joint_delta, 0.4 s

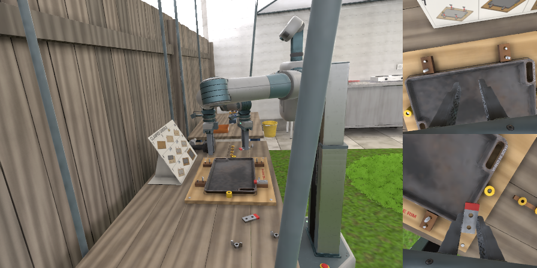R joints 69 17 -95 137 -111 97 98, 330 -26 885, 0 0 -100, 36 -93 0, 27. L joints 94 40 -107 121 85 -76 -99, 505 176 935, 0 0 -100, 0 -100 0, 38. Torso joints 751. Base. Camera 299 1376 1372, 20 -94 -27, -98 -18 -8

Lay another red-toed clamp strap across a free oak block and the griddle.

R479329446468483514844492 L500499500500500500500500 B500500500
